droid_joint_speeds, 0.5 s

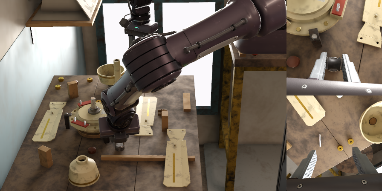R joints 94 72 -116 109 -69 -6 -115, 401 -353 143, 0 0 -100, 87 -49 0, 67. L joints 76 31 -125 91 -15 1 -113, 452 14 38, 11 -57 -82, -98 -20 0, 27. Torso joints 833. Base. Camera 286 1169 861, 7 -86 -50, -100 -6 -3

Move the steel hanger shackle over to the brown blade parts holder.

[0.00, 0.00, 0.00, 0.00, 0.00, 0.00, 0.00, 0.39, 0.00, 0.00, 0.00, 0.01, 0.00, -0.02, 0.00, 0.60, 0.000, 0.000, 0.000, 0.000]
